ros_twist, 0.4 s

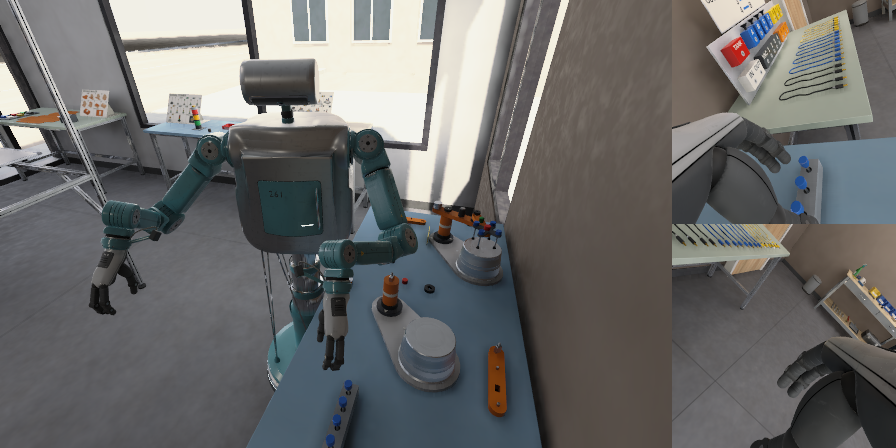R 450 -395 253, 0 0 -100, 98 -20 0, 59, tips 15 10 124, 21 84 125, 4 84 126. L 549 144 216, 9 -25 -96, -94 -33 0, 60, tips 16 -10 124, 21 -84 126, 4 -85 126. Base. Camera 1025 221 852, -85 -7 -53, -7 100 -3

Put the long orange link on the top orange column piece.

right_twist: {linear: {x: 0.000, y: 0.000, z: 0.000}, angular: {x: 0.00, y: 0.00, z: 0.00}}
right_gripper: {position: 0.059}
right_thumb: {thumb_x: 0.000, thumb_y: 0.000, thumb_z: 0.000}
right_index: {index_x: 0.000, index_y: 0.000, index_z: 0.000}
right_middle: {middle_x: 0.000, middle_y: 0.000, middle_z: 0.000}
left_twist: {linear: {x: 0.031, y: 0.226, z: -0.009}, angular: {x: 0.12, y: 0.06, z: 0.46}}
left_gripper: {position: 0.059}
left_thumb: {thumb_x: 0.000, thumb_y: 0.000, thumb_z: 0.000}
left_index: {index_x: 0.000, index_y: 0.000, index_z: 0.000}
left_middle: {middle_x: 0.000, middle_y: 0.000, middle_z: 0.000}
cmd_vel: {linear: {x: 0.000, y: 0.000}, angular: {z: 0.000}}
